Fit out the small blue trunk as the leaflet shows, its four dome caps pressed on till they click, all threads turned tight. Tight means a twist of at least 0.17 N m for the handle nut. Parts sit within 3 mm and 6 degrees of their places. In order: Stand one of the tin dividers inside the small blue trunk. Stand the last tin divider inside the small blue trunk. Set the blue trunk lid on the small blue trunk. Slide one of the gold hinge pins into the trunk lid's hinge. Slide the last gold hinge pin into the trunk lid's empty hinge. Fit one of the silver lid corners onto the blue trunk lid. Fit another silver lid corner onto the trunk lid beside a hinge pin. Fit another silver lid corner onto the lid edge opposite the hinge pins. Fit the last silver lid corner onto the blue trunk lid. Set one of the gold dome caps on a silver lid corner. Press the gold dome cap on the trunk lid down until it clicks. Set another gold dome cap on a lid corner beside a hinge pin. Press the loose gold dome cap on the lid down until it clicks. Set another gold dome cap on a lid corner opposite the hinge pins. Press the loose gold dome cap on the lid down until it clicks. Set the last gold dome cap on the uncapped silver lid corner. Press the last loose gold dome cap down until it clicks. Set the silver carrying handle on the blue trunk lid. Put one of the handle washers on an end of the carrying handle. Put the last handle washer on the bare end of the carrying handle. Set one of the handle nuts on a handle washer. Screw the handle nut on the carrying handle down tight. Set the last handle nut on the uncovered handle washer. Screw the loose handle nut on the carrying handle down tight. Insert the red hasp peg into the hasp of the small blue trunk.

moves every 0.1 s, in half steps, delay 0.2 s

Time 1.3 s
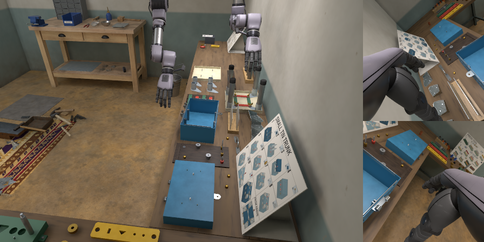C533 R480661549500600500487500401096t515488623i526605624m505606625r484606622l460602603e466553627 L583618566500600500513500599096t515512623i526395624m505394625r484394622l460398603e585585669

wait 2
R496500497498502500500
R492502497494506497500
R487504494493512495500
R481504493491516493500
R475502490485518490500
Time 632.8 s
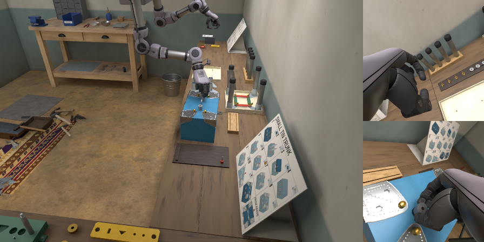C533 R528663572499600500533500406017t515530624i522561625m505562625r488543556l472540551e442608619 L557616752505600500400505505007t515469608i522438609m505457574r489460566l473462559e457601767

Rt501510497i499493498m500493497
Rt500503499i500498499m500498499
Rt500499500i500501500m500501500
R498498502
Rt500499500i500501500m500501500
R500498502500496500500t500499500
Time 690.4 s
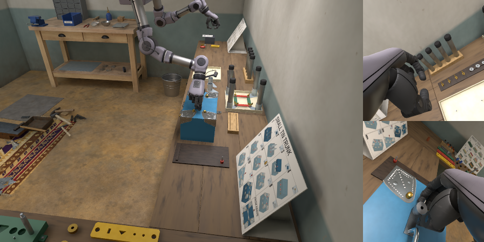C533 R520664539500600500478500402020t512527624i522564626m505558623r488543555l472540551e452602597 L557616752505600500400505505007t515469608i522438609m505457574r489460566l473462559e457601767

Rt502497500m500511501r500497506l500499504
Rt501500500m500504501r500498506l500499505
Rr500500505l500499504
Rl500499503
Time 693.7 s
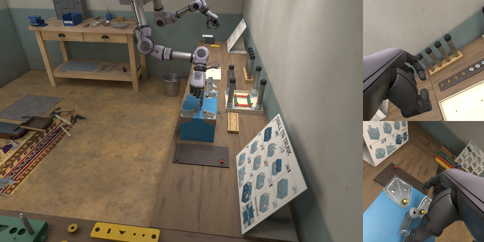C533 R523653542500600500487500401063t515494624i525599626m505544574r489540566l473538559e449603597 L557616752505600500400505505007t515469608i522438609m505457574r489460566l473462559e457601767

R544490571505450495500t500511493i499490495
R544496571505450495500t500511488i499490490
R544502569505450495500t500510486i499491487
R544508571506448497500t500510490i499491489
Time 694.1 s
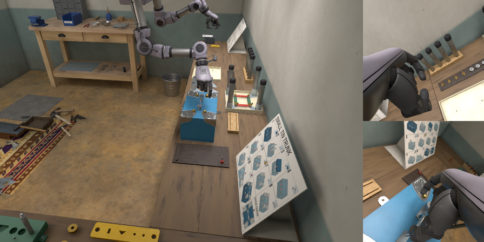C533 R532651557502600504523504403039t515510618i524584621m505544574r489540566l473538559e447605605 L557616752505600500400505505007t515469608i522438609m505457574r489460566l473462559e457601767

R544516573506448497500t500510496i499491494
R544522571505448495500t500510499i499490498
R544528571505448495500t500505500i499495500
R542532569505450495500i499495500
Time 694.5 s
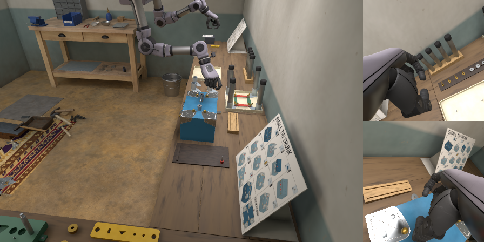C533 R542654573501600509559506419021t515522609i523572610m505544574r489540566l473538559e448606613 L557616752505600500400505505007t515469608i522438609m505457574r489460566l473462559e457601767

R536528556505460495500
R526524539503472495500t501501500
R513514520502486498500t500499500
Rt501501499i500497498m500500499r500500499
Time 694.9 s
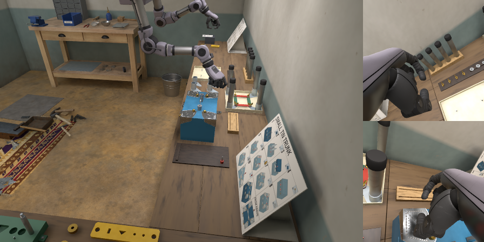C533 R550660585501599512580506441016t515524609i523567610m505544574r489540566l473538559e451606618 L557616752505600500400505505007t515469608i522438609m505457574r489460566l473462559e457601767

Rt500499500i500500499m500499500r500500501
Rt500501500i500501500r500500501
Rr500500501 B500499500
Rt500501500 B500495500
Rm500501500r500500499 B500489500
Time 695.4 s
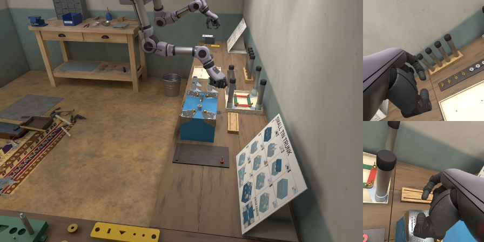C533 R550660586501599512581506442015t516525608i523567609m505543574r489540567l473538559e452606618 L557616752505600500400505505007t515469608i522438609m505457574r489460566l473462559e457601767

B500481500
B500473500
B500466500
B500459500
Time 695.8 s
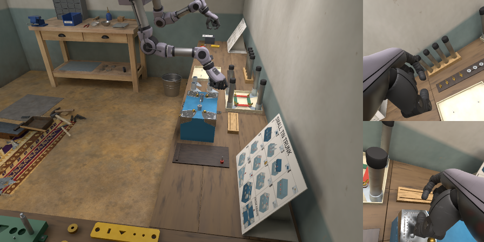C533 R549660579501599512581506442015t516525608i523567609m505544574r489540566l473538559e451606610 L556616745505600500400505505007t515469608i522438609m505457574r489460566l473462559e456601759

B500453500
B500447500
B500441500
B500439500
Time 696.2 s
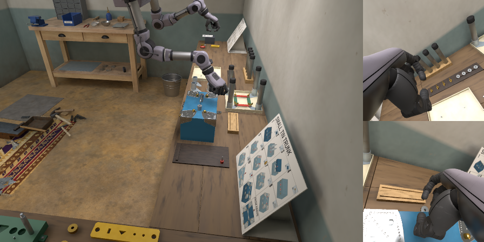C533 R546660559501599512581506442015t516525608i523567609m505544574r489540566l473538559e448606590 L554616725505600500400505505007t515469608i522438609m505457574r489460566l473462559e453601739

B500435500
B500432500
B500430500
B500430500
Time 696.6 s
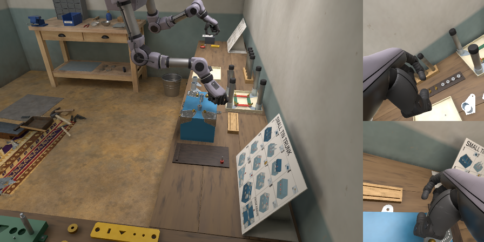C533 R542660530501599512581506442015t516525608i523567609m505544574r489540566l473538559e444606562 L550616697505600500400505505007t515469608i522438609m505457574r489460566l473462559e449601711

B500430500
B500429500
B500431499
B500433499
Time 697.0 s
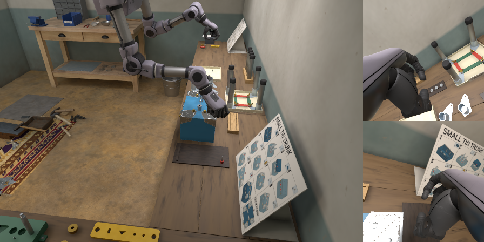C533 R538660500501599512581506442015t516525608i523567609m505544574r489540566l473538559e440606532 L546616666505600499400505505007t515469608i522438609m505457574r489460566l473462559e445601681

B500437500
B500443500
B500447500
B501452500
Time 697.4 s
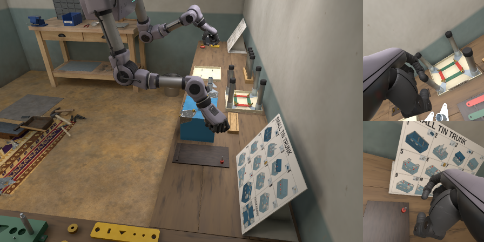C533 R534660472501599512581506442015t516525608i523567609m505544574r489540566l473538559e436606504 L542616639505600500400505505007t515469608i522438609m505457574r489460566l473462559e442601653

B501458500
B500466500
B500473500
B500481500
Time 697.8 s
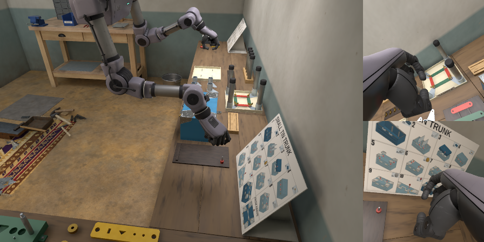C533 R532660453501599512581506442015t516525608i523567609m505544574r489540566l473538559e434606486 L540616620505600500400505505007t515469608i522438609m505457574r489460566l473462559e439601634

B500489500
hold
hold
hold
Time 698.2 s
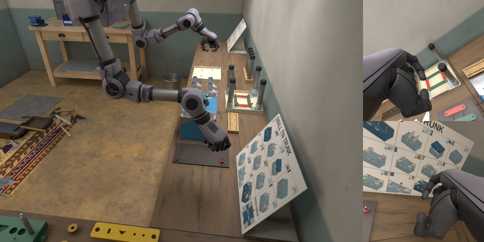C533 R531660448501599512581506442015t516525608i523567609m505544574r489540566l473538559e433606480 L539616614505600500400505505007t515469608i522438609m505457574r489460566l473462559e438601629

R500504500 L500506500
R500518498e500518500 L500518500e500518500
R500534500e500536500 L500534500e500536500
R498546500e500544500 L498546500e500544498
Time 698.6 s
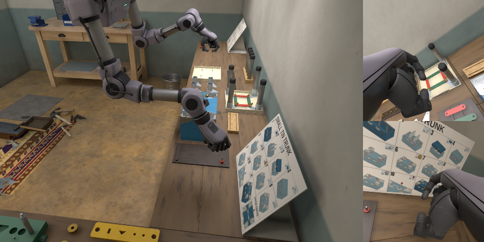C533 R531662448501599512581506442015t516525608i523567609m505544574r489540566l473538559e433607480 L539618615505600500400505505007t515469608i522438609m505457574r489460566l473462559e438602629

R500552500e500542500 L500550500e497544496
R500548500e500540500 L500546500e497542496
R500540500e500540500 L500542500e498540498
R500538500e500540500 L500540500e500540500
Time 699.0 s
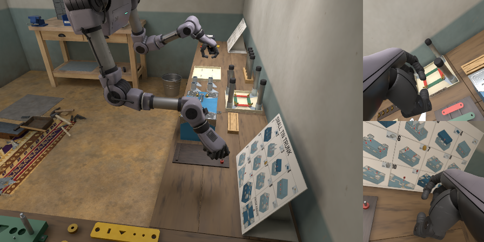C533 R531673448501599512581506442015t516525608i523567609m505544574r489540566l473538559e433617480 L539628615505600500400505505007t515469608i522438609m505457574r489460566l473462559e438612629

R500536500e500540500 L500536500e502540500
R500526500e500540500 L500526500e505538505
L500512500
hold
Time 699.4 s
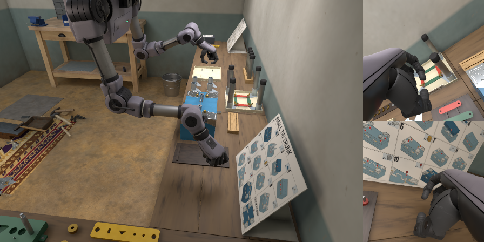C533 R531680448501599512581506442015t516525608i523567609m505544574r489540566l473538559e433626480 L539636615505600500400505505007t515469608i522438609m505457574r489460566l473462559e438620629

hold
hold
R500502500
R503504504500498500500
R513512518502488500500
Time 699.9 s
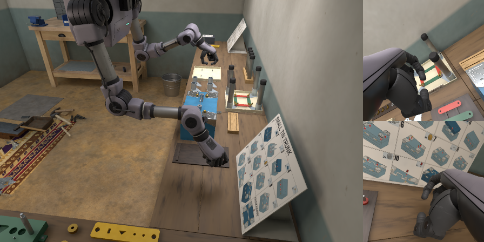C533 R531680448501599512581506442015t516525608i523567609m505544574r489540566l473538559e433626480 L539636615505600500400505505007t515469608i522438609m505457574r489460566l473462559e438621629

R523522537502474498500
R534532556504462497500
R542540569506454497500
R546542572505450495500
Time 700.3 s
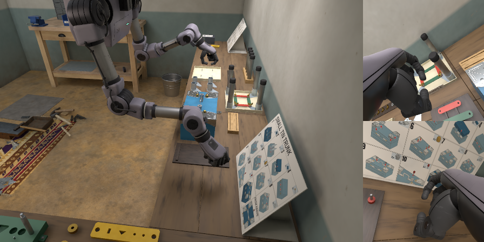C533 R535684454500599513588506454015t516525608i523567609m505544574r489540566l473538559e437625482 L539636615505600500400505505007t515469608i522438609m505457574r489460566l473462559e438621629

R544540569503452495500
R534532558504462497500
R524522539504474497500
R513510518502486498500
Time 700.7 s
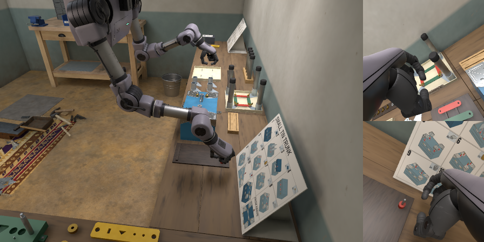C533 R544693469497599516599505488015t516525608i523567609m505544574r489540566l473538559e448622485 L539636615505600500400505505007t515469608i522438609m505457574r489460566l473462559e438621629

hold
hold
hold
R496512503
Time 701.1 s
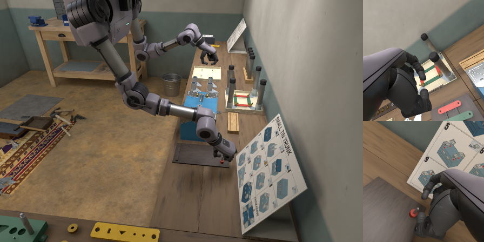C533 R546695473497599517600504497015t516525608i523567609m505544574r489540566l473538559e450621485 L539636615505600500400505505007t515469608i522438609m505457574r489460566l473462559e438621629

R495524507
R495526507
R499524504
R500522500
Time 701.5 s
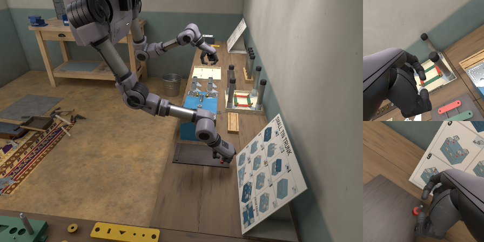C533 R545699474497599517600504497015t516525608i523567609m505544574r489540566l473538559e451620485 L539636615505600500400505505007t515469608i522438609m505457574r489460566l473462559e438621629

R500524500
R498524500
R500522500
R502514500
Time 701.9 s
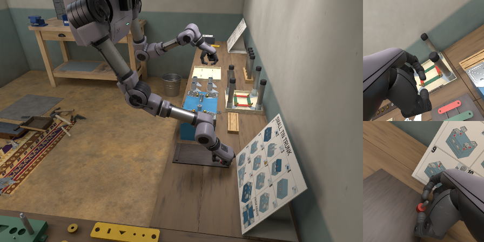C533 R545704474496599517600504497015t516525608i523567609m505544574r489540566l473538559e453619484 L539636615505600500400505505007t515469608i522438609m505457574r489460566l473462559e438621629

hold
hold
hold
Rt500503500i500497500
Rt500505500i500495500
